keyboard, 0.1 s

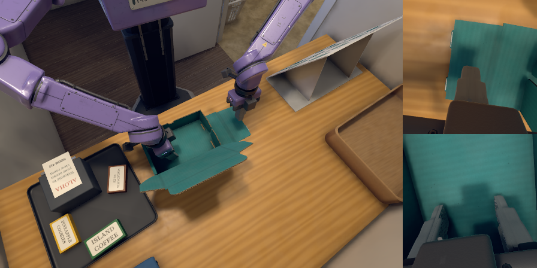R -62 695 268, 24 96 12, 46 0 -89, 60. L 178 644 377, 7 99 -14, -90 0 -45, 0. Base. Camera 713, 6 90 42, 100 -7 0

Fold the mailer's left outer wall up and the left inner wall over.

L> d10 f7 w6 i1 j1
